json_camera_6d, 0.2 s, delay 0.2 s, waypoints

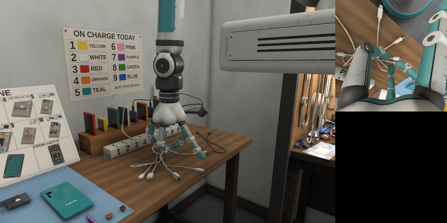R 6 115 683, 1 97 23, -86 13 -49, 20, tips 0 -18 133, 111 -36 131, 10 15 132, -11 15 133, -113 -37 129. Base. Camera 354, -1 -97 -23
{"arm": {"position": [0.006, 0.115, 0.683], "rotation": [0.504, 0.196, -0.841, -0.864, 0.125, -0.488], "gripper": 0.020, "thumb": [0.000, -0.018, 0.133], "index": [0.111, -0.036, 0.131], "middle": [0.010, 0.015, 0.132], "ring": [-0.011, 0.015, 0.133], "little": [-0.113, -0.037, 0.129]}, "base": [0.000, 0.000, 0.000]}

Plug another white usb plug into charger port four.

{"arm": {"position": [0.009, 0.130, 0.685], "rotation": [0.431, 0.206, -0.879, -0.902, 0.110, -0.417], "gripper": 0.020, "thumb": [0.000, -0.019, 0.132], "index": [0.113, -0.037, 0.129], "middle": [0.010, 0.015, 0.132], "ring": [-0.011, 0.015, 0.132], "little": [-0.113, -0.037, 0.129]}, "base": [0.000, 0.000, 0.000]}
